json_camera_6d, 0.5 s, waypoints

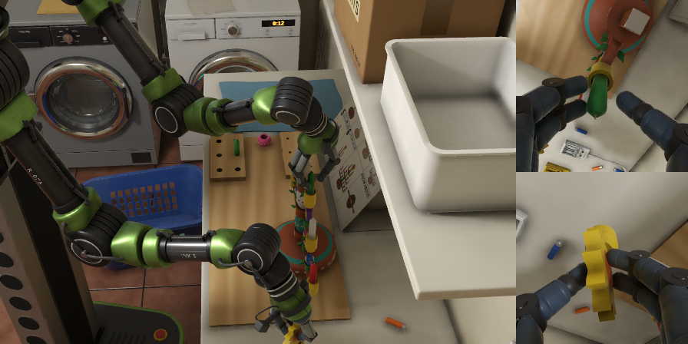R 75 323 1242, 12 67 73, -71 -46 54, 11, tips 0 -15 146, 12 12 146, -12 14 146. L 123 14 1365, -4 76 65, 92 -23 33, 24, tips 0 21 145, 12 -20 147, -12 -20 146. Base. Camera 1233, 0 -75 -66
{"right": {"position": [0.075, 0.323, 1.242], "rotation": [-0.699, 0.581, -0.418, -0.705, -0.463, 0.537], "gripper": 0.011, "thumb": [0.000, -0.015, 0.146], "index": [0.012, 0.012, 0.146], "middle": [-0.012, 0.014, 0.146]}, "left": {"position": [0.123, 0.014, 1.365], "rotation": [-0.397, -0.613, 0.683, 0.917, -0.231, 0.325], "gripper": 0.024, "thumb": [0.000, 0.021, 0.145], "index": [0.012, -0.020, 0.147], "middle": [-0.012, -0.020, 0.146]}, "base": [0.000, 0.000, 0.000]}

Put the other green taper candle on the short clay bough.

{"right": {"position": [0.075, 0.323, 1.242], "rotation": [-0.699, 0.581, -0.418, -0.705, -0.463, 0.537], "gripper": 0.000, "thumb": [0.000, 0.005, 0.137], "index": [0.012, -0.005, 0.139], "middle": [-0.012, -0.005, 0.136]}, "left": {"position": [0.120, -0.011, 1.347], "rotation": [-0.397, -0.613, 0.683, 0.917, -0.231, 0.325], "gripper": 0.042, "thumb": [0.000, 0.030, 0.145], "index": [0.012, -0.029, 0.147], "middle": [-0.012, -0.029, 0.146]}, "base": [0.000, 0.000, 0.000]}
